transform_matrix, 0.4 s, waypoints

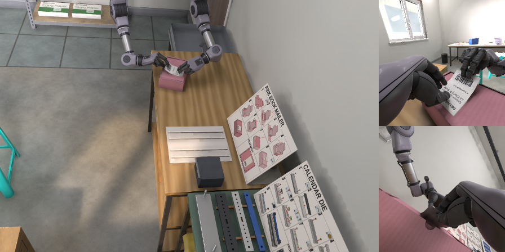R 432 -40 895, 49 75 -44, 22 38 90, 0, tips 15 42 124, 21 54 125, 5 53 125, -12 44 55, -28 40 50. L 491 26 895, -35 -52 -78, -50 81 -31, 14, tips 15 -33 124, 22 -62 126, 5 -62 126, -11 -40 66, -27 -38 60. Base. Camera 1795 -677 2039, -57 37 -73, 40 90 14
right matrix: -0.843 0.216 0.492 0.432 0.537 0.384 0.751 -0.040 -0.027 0.898 -0.440 0.895; gripper: 0.000; thumb: 0.015 0.042 0.124; index: 0.021 0.054 0.125; middle: 0.005 0.053 0.125; ring: -0.012 0.044 0.055; little: -0.028 0.040 0.050
left matrix: -0.790 -0.500 -0.354 0.491 -0.278 0.808 -0.519 0.026 0.546 -0.312 -0.778 0.895; gripper: 0.014; thumb: 0.015 -0.033 0.124; index: 0.022 -0.062 0.126; middle: 0.005 -0.062 0.126; ring: -0.011 -0.040 0.066; little: -0.027 -0.038 0.060
base: 0.000 0.000 0.000

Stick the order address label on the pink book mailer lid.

right matrix: -0.843 0.216 0.492 0.432 0.537 0.384 0.751 -0.040 -0.027 0.898 -0.439 0.895; gripper: 0.001; thumb: 0.016 0.051 0.120; index: 0.020 0.048 0.123; middle: 0.005 0.049 0.123; little: -0.027 0.040 0.051
left matrix: -0.791 -0.500 -0.352 0.490 -0.279 0.808 -0.519 0.025 0.544 -0.312 -0.779 0.884; thumb: 0.015 -0.032 0.124
